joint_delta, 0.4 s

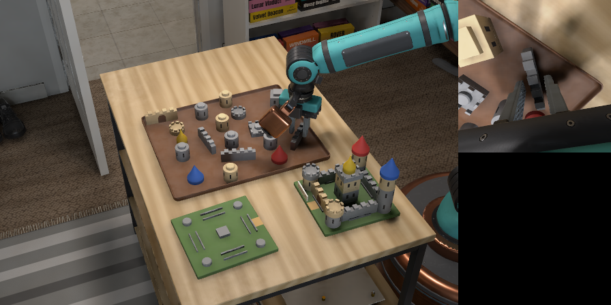R joints 20 -3 114 0 69 -70, 573 -186 41, 0 0 -100, -76 65 0, 30. Camera 1100 1084 1165, -18 -73 -66, -96 27 -4

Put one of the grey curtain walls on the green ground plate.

R500502508500490500490
